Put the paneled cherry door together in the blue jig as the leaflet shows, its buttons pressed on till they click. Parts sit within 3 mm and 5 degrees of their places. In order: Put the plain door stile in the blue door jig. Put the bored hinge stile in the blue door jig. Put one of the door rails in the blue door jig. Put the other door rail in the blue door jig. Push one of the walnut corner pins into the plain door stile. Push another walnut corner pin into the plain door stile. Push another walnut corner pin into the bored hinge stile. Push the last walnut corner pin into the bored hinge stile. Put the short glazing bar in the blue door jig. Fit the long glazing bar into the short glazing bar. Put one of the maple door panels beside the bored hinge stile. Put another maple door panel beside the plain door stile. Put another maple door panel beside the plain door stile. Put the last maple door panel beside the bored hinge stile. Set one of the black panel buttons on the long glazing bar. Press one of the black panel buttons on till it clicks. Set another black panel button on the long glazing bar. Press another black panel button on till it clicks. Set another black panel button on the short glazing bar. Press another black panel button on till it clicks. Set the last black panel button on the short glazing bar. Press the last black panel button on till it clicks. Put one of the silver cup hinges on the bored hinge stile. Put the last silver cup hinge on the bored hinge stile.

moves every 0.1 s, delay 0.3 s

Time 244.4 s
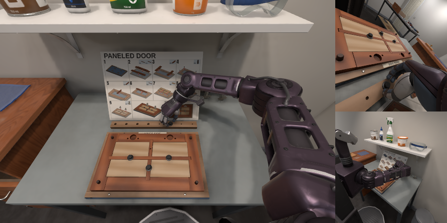C548 R502619344500600500414500450023t512521604i520557606m505558605r492534556l482533550e566557314

hold
Ri500494500m500495500
R499500499t500504500i500494500m500495500
Ri500494500m500495500
Rt500504500i500493499m500495499
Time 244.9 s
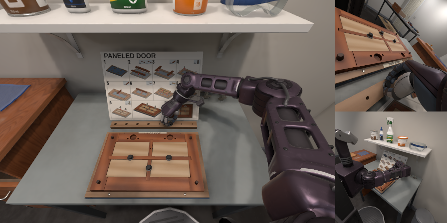C548 R502619344500600500414500450014t513526604i520552606m505553605r492534556l482533550e566557314

Rt500499500i500499499m500494500
Rt501502499i500497499m500499499
Rt501508498i499496499m500499499r500500499
Rt501511497i499494498m500498498r500500497l500500498
